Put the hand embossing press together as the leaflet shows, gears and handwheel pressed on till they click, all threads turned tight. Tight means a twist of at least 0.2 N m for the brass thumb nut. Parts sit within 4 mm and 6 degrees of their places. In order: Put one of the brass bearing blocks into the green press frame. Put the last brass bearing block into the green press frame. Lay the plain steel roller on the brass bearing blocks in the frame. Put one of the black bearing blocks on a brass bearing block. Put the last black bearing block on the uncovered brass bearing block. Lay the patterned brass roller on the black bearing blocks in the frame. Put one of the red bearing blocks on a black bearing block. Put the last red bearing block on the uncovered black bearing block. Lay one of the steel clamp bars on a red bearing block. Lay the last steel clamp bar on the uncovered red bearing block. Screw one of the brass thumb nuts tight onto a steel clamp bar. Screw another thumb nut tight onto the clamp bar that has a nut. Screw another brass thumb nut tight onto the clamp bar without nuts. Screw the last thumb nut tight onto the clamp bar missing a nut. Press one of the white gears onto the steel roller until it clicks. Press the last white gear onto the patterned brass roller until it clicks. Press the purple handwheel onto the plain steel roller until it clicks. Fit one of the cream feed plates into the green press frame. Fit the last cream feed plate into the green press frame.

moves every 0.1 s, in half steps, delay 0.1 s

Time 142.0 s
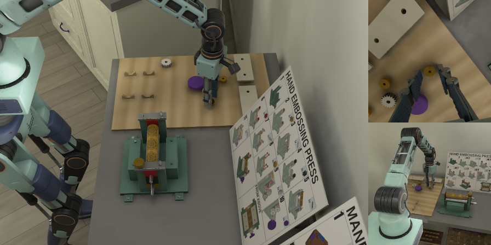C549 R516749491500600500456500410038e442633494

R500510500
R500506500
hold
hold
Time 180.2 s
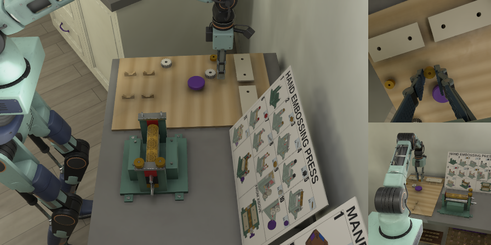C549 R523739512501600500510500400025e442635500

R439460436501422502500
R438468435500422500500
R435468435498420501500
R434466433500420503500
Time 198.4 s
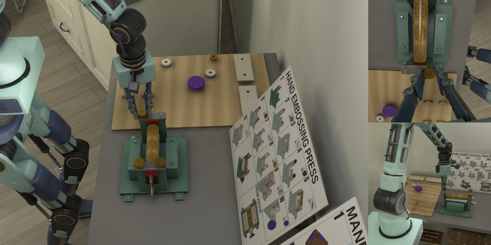C549 R466721454501600499400501491025e403596484

R500500500500620500500
R500500500500620500500
R500500500500618500500
R501500502500616500500
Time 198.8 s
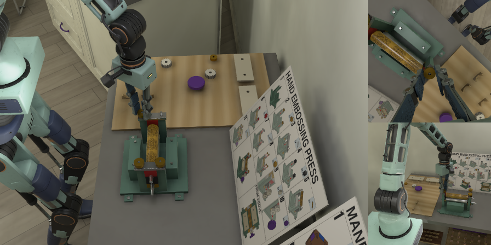C549 R466721454501600500431501572025e405597489

R501500502500620500500
R500500500500610500511
R500500500500568500500
R500500500500524500500
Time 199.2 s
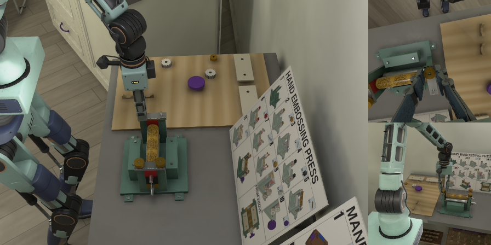C549 R466721454501600499507501600032e407598494

hold
R500500500500490500500
R500502500500448500500
R500502500500406500500
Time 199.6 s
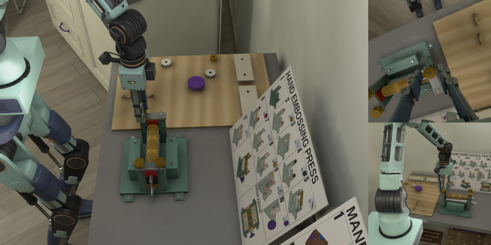C549 R466721454501600499503500600036e407598493

R500500500500386500500
R500498500500382500500
R500500500500382500500
R500500500500380500500
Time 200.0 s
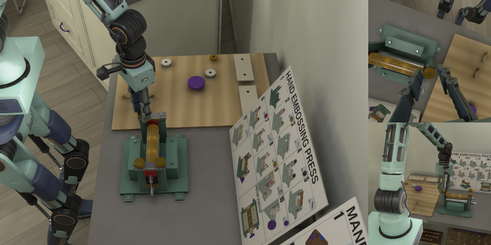C549 R466721454501600500427501568036e405597487

R500500500500382500500
R500500500500382500500
R500500500500382500500
R500500500500382500500
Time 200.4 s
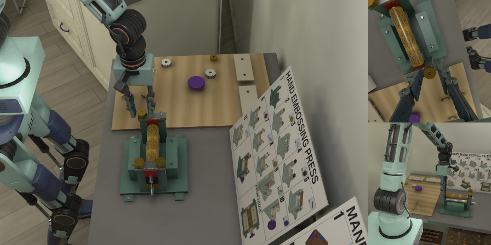C549 R466721454501600500401501485036e403596482

R500500500500382500500
R500500500500380500500
R500500500500380500500
R500500500500382500500
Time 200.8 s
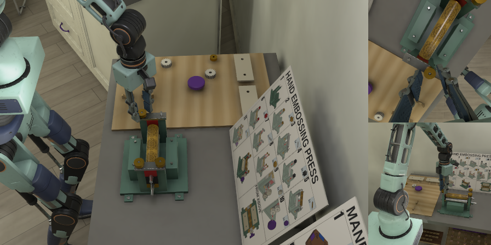C549 R466721454501600500450500413036e401596478

R500500500500384500500
R500500500500380500500
R499500498500382500500
R500500500499382498500
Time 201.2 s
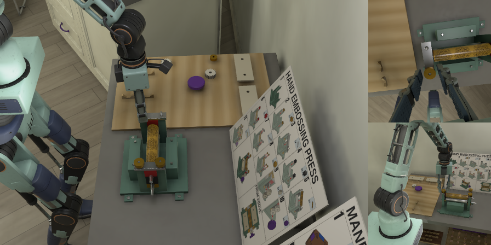C549 R466721454501600500536500407036e400596474

R498500501499382498500
R498500501498382501500
R500500500498382501500
R502500499500380500500
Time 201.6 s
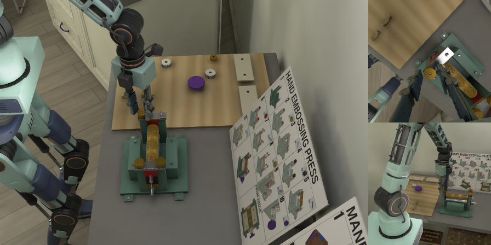C549 R466721454501600499595499469036e398596469

R500500500500380500500
R500500500500382500500
R500500500500382500500
R500500500500392500477
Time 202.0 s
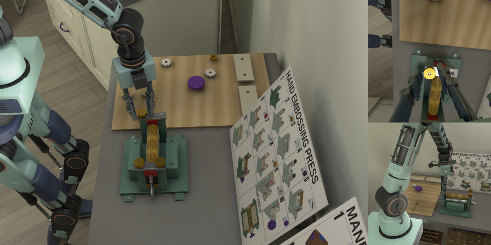C549 R466721454501600499583500556036e397597464

R500500500500430500500
R500500500500476500500
R500500500500496500500
hold
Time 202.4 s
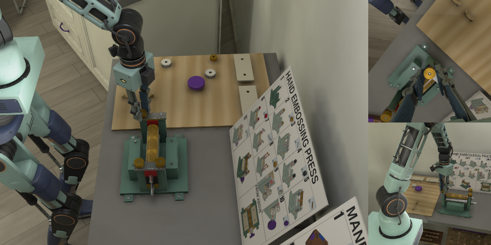C549 R466721454501600499553500585026e396598462

hold
hold
hold
R500500500500550500500
R500500500500600500500
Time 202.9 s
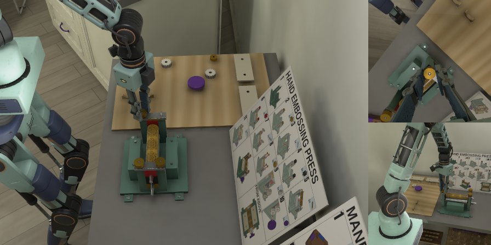C549 R466721454501600499564500577026e396598463

R500500500500618500500
R500500500500618500500
R500500500500620500500
R500500500500620500500
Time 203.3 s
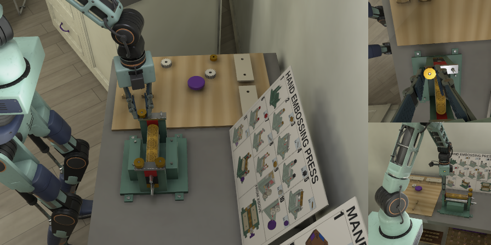C549 R466721454501600499600499497026e398597469

R500500500500618500500
R500500500500618500500
R500500500500618500500
R500500500500620500500
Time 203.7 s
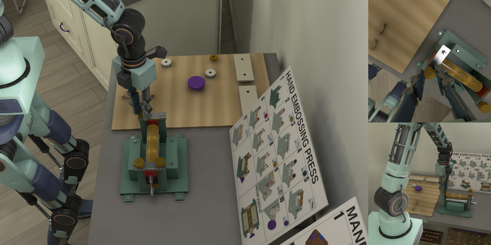C549 R466721454500600499560499420026e400596473

R500500500500618500500
R500500500500620500500
R498500501500618500500
R498500501500616497500e501500513
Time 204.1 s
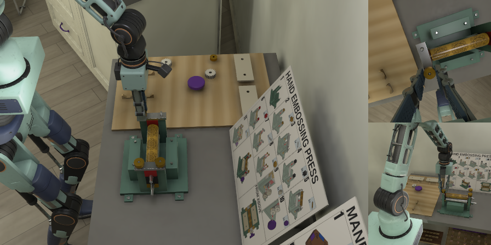C549 R466721454500600499475500403026e401596478

R498500501500618497500
R500500500500620500500
R500500500503618500500
R500500500502618499500
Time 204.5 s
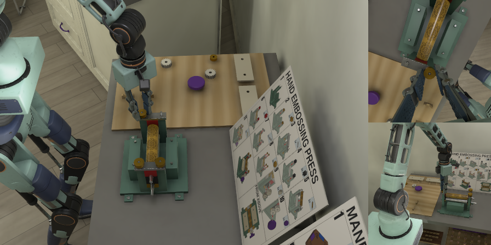C549 R466721454501600499409500459026e402596481

R498500501500618500500
R500500500500618500500
R500500500500618500500
R501500502500618500500
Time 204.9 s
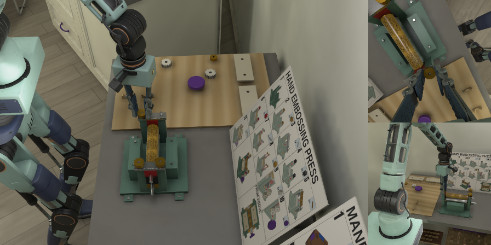C549 R466722454501600499411501546026e404597486

R501500502500618500500
R501500502500618500500
R500500500500616500500
R500500500500612497510
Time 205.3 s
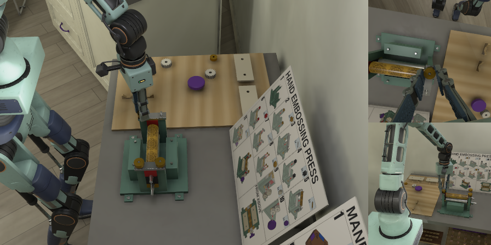C549 R466722454500600499479501598026e407598492

R500500500499570498500
R500500500500522500500
hold
R500500500500492500500
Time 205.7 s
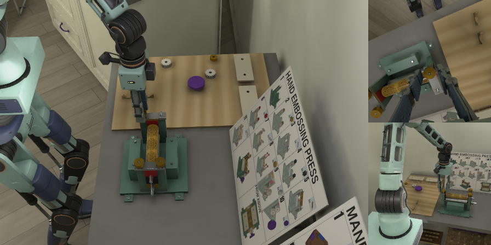C549 R466722454501600499511500599036e407599494

R500500500500454500500
R500500500500412500500
R500500500500394500500
R500500500498392501500
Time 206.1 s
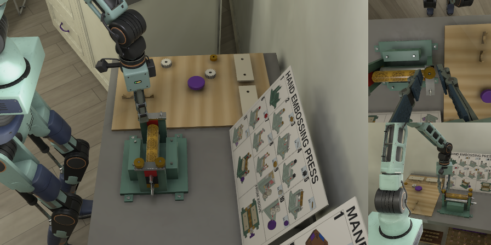C549 R466722454501600500458501591036e406598490

R500500500498390501500
R500500500500390500500
R500500500500392500500
R500500500500390500500
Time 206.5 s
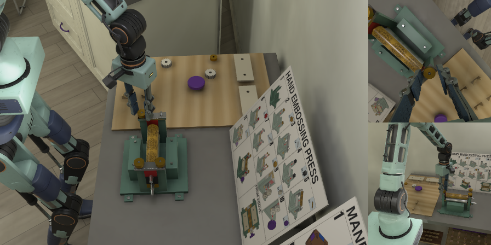C549 R466722454501600499404501530036e404597486

R500500500500390500500
R500500500500390500500
R500500500500390500500
R500500500498392501500
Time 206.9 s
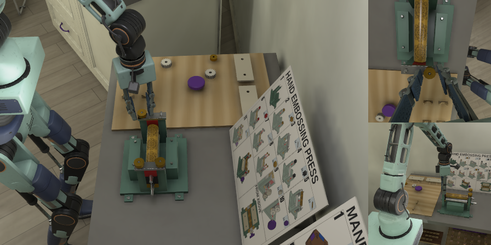C549 R466722454501600499414501449036e402596481

R500500500498390501500
R500500500500392500500
R500500500500390500500
R499500498500392500500
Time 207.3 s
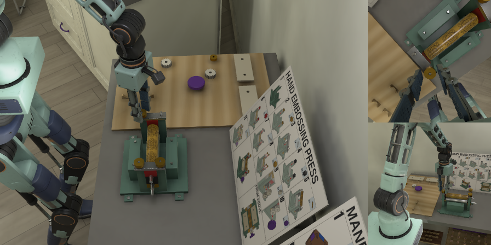C549 R466722454501600499479500402036e401596477

R500500500498390501500
R500500500498390501500
R500500500500390500500
R500500500500392500500
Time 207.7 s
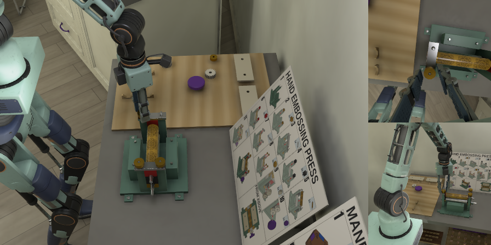C549 R466722454501600499558499419036e399596473

R500500500500390500500
R500500500498392501500
R500500500498390501500
R500500500500390500500
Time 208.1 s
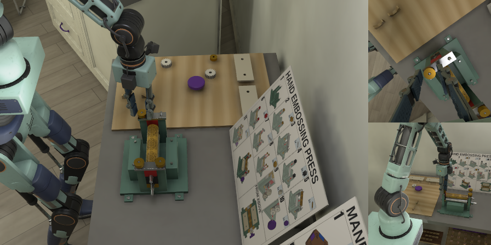C549 R466722454501600499599499488036e398597469

R500500500500390500500
R500500500500398500478
R500500500500436500500
hold
